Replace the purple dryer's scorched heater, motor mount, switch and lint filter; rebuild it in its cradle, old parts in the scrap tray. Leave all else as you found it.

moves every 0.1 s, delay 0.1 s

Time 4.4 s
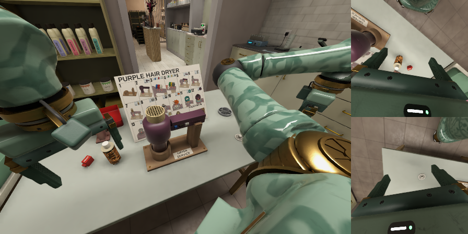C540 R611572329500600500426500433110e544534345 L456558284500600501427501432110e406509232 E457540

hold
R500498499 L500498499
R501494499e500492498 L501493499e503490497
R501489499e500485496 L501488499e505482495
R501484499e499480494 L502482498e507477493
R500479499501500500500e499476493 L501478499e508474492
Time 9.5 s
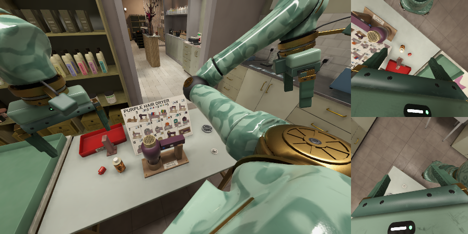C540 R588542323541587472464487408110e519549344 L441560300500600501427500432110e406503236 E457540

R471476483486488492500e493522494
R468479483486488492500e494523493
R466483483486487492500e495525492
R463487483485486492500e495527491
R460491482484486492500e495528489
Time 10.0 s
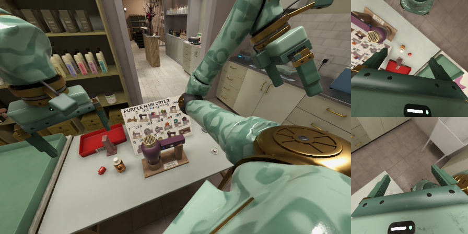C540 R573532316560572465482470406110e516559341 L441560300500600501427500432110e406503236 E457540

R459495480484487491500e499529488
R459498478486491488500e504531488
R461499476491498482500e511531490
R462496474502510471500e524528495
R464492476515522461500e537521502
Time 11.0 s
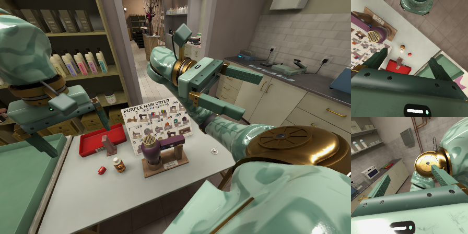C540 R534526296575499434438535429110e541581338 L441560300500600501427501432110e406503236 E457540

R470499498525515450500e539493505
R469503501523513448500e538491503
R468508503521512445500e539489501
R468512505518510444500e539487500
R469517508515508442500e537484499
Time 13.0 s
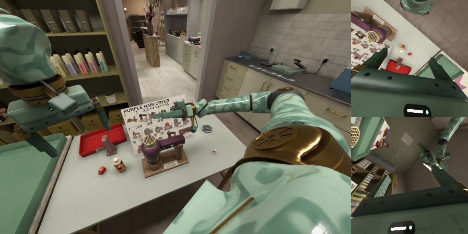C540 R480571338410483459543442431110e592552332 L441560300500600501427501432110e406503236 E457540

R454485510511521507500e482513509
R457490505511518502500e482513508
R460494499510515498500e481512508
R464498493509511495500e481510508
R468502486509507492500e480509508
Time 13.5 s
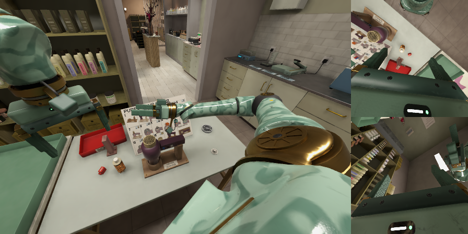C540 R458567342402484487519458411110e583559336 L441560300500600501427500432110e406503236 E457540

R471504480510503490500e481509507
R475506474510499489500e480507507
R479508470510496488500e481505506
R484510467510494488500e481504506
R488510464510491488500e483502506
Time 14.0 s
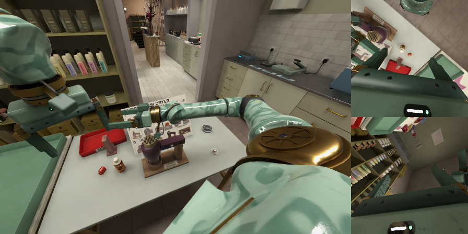C540 R445570330401506487511472405110e573563340 L441560300500600501427501432110e406503236 E457540

R492509464510490489500e483501505
R496509463510488490500e485499505
R499509463510487491500e485500504
R502508465509486491500e486501504
R504506467508486492500e486501503
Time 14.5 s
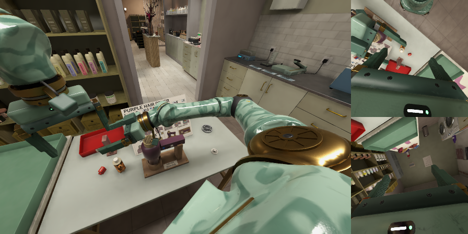C540 R442576311409528471527487405110e564564343 L441560300500600501427501432110e406503236 E457540

R506505470508487494500
R507504472508488495500
R508504475507488496500
R507504479505489497500e491501501
R506503483504491497500e494502501
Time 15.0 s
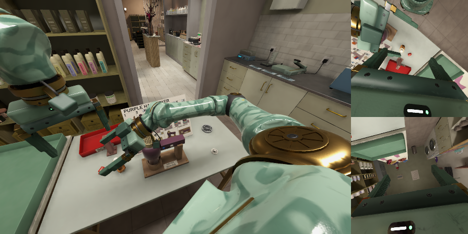C540 R446579296422542455549497413110e558564344 L441560300500600501427501432110e406503236 E457540

R506502486504493498500e494502500
R505501489503494498500
R504500492502496499500
R502500496501498499500
hold
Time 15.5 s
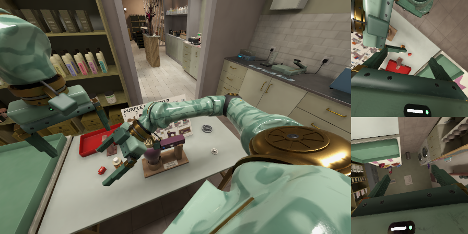C540 R448580291427547450556500417110e556564345 L441560300500600501427501432110e406503236 E457540

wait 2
L501500500
L503500500500501498500
L506499501501502496500
L510499502502502494500e498500498
L514498502503503492500e498499497
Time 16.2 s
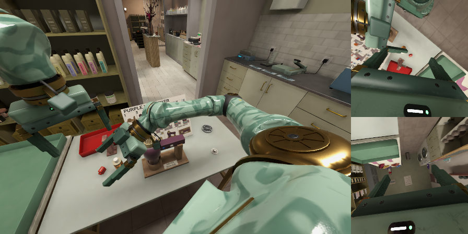C540 R448580291427547450557500418110e555564345 L443560301504600502426504433110e406504236 E457540

L518497503503503489500e497501497
L522496504504504486500e496503498
L525495503504504484500e495503497
L528493500503503483500e495504497
L531491499502502481500e495504497
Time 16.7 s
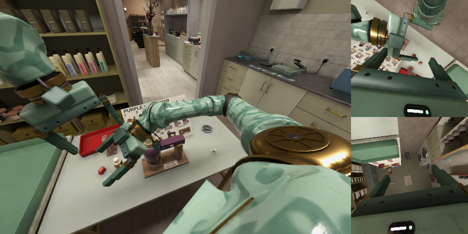C540 R448580291427547450557500418110e555564345 L454558302527596507425526439110e404505235 E457540

L533488500503502478500e494504496
L535483501504501476500e494505497
L535479502504499475500e493506496
L533473504503497473500e493506496
L531468507503495472500e493506496
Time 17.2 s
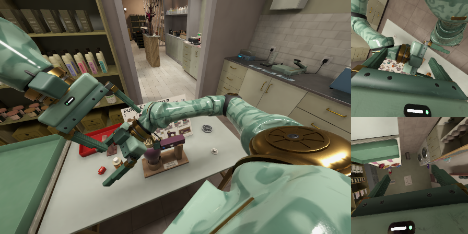C540 R448580291427547450557500418110e555564345 L470551303560580511439554442110e402506234 E457540

L527464510503492471500e493507496
L521461513503489471500e492508495
L514459517501486470500e492508495
L505460521499483471500e492508495
L497462525498480472500e491508493
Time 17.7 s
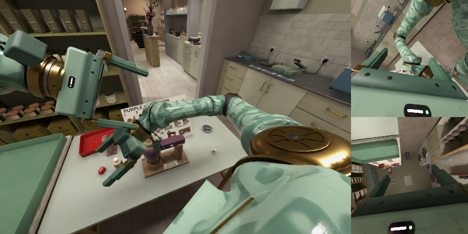C540 R448580291427547450557500418110e555564345 L483530310589535529490578438110e398510231 E457540

L488466528495478473500e491510494
L479473530492477475500e492509494
L472483530489475477500e492509494
L467493529486474479500e491509492
L463504527483474481500e492509493
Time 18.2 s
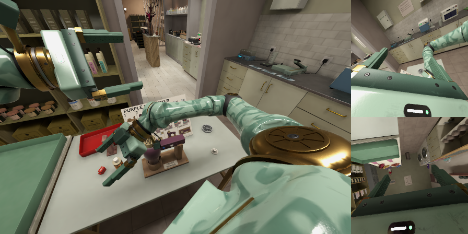C540 R448580291427547450557500418110e555564344 L473516325578502563549560437110e394514228 E457540

L461516522480475483500
L462528516476477486500e493508493
L465536509474480488500e494507494
L471544500472482490500e494508494
L477548491470485491500e494509494
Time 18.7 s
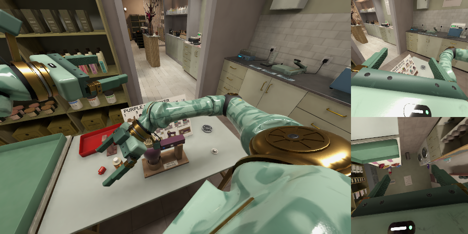C540 R448580291427547450557500418110e555564345 L455527334550514585583522448110e391517225 E457540

L480551483469488496500e495506494
L481550476473493508500e497500494
L479548470476498519500e497498493
L480544464477503523500e498497494
L482538460477507522500e499496495
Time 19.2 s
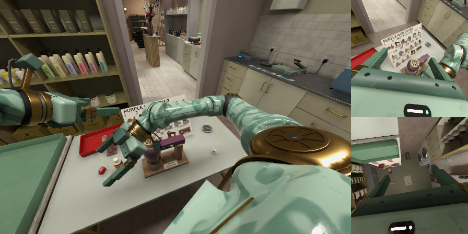C540 R448580291427547450557500418110e555564345 L442555323529561574591506459110e388521221 E457540

L483533458477510520500e498497494
L485527457478512518500e499499497
L486521457480513516500e499498496
L487517458481514515500e500498498
L488513460482515513500e500496497
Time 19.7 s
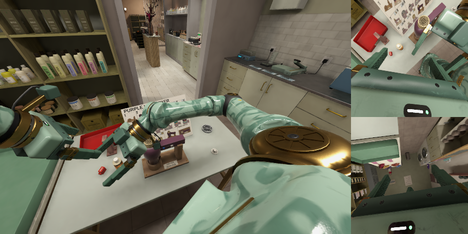C540 R448580291427547450557500418110e555564345 L434571300515590540577515438110e386520218 E457540

L490509464483515511500e500496498
L490506467485514509500e500499499
L491503471487513507500e499499497
L492502476489512506500e500497498
L493500480491510505500e500497498
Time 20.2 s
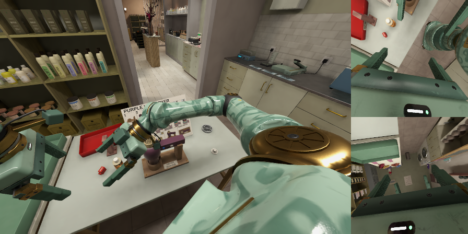C540 R448580291427547450557500418110e555564345 L429575284506599513558507419110e386519216 E457540

L495500484493508504500e500499499
L496500488494507503500
L497499492496505502500
L498499495
hold
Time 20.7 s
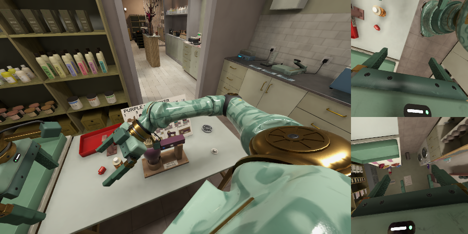C540 R448580291427547450557500418110e555564345 L426575276501600501545500411110e386518215 E457540

hold
hold
B500500499
B502500493
B505500482
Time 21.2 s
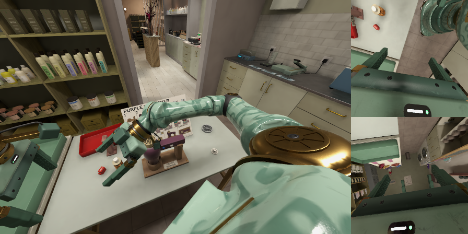C540 R448580291427547450557500418110e555564345 L426575276500600500545500411110e386518215 E457540

B508500469
B510500457
B513500447
B515500439
B517499431
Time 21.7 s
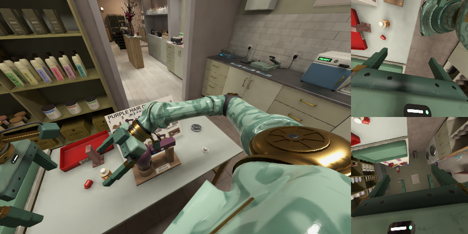C540 R448580291427547450557500418110e553564345 L426575276500600501545500411110e387518212 E457540

B519499425
B519499422
B519499421
B519499422
B519500426
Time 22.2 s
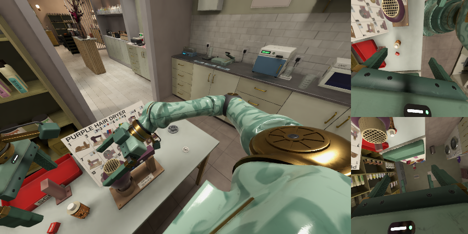C540 R448580291427547450557500418110e555564345 L426575276500600500545500411110e386518215 E457540

B517500432
B516499438
B513499446
B511500456
B508500468
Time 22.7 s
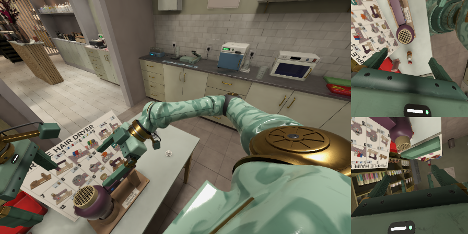C540 R448580291427547450557499418110e554564345 L426575275500600500545500411110e386518212 E457540

B505500481
hold
hold
hold
hold
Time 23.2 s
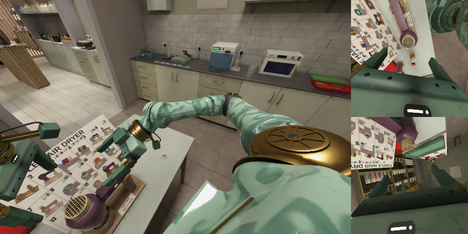C540 R448580291427547450557500418110e555564345 L426575276500600500545500411110e386518215 E457540

hold
hold
hold
R500500499 L500500499e499505501
R500505500e499509499 L500505500e495523504
R500511500e499519499 L500511500e493538506
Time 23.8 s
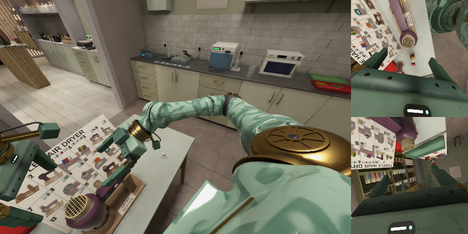C540 R448580291427547450557500418110e555564345 L426575276500600501545500411110e385522216 E457540

R500513500e499521500 L500513500e494539506
R500507499e499514500 L500507500e497527505
Re499506499 Le499513503
hold
hold
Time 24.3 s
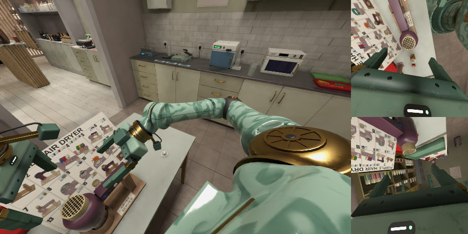C540 R449580290427547450556500417110e556567343 L427574275500600500545500411110e384529217 E457540

hold
hold
E509502
E533507
E566514
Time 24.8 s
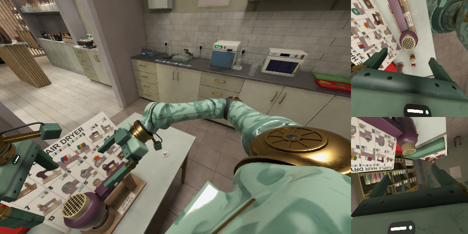C541 R450580291426547451555500416110e558567342 L427575276500600500544500410110e384530219 E458540

E600521
E625527
E638530
E635529
E617525
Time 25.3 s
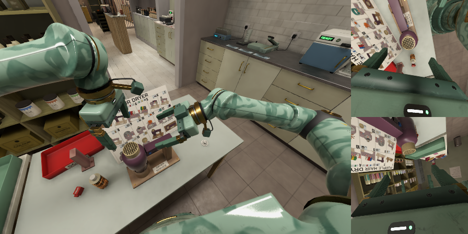C548 R491577310412547499501500400110e610564295 L464572310500600500488500401110e397527285 E490547

E587518
E551511
hold
hold
hold
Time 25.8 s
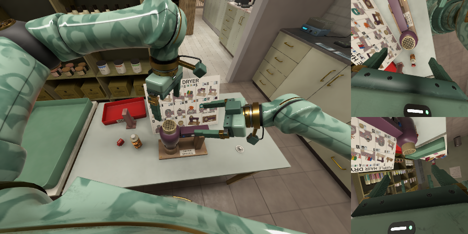C552 R521576309417547531464500407110e626563252 L496571319500600500453500412110e424526321 E512552

hold
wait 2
R498500501 L500512501500500500463
R495502502500500500496 L500525503
R490511504 L500536503500501500500
R487522506 L500540502
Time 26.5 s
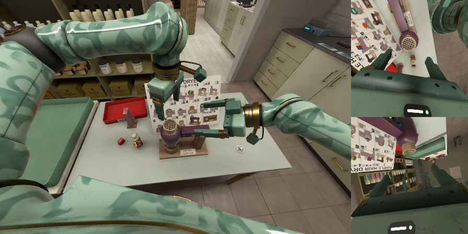C552 R520577310418547531464500407106e624565253 L496578320500600500452500412073e424533321 E512552

R485532507 L500538500
R483540507 L500532499
R483543507 L500519499
R485541506
R490534504500500499500
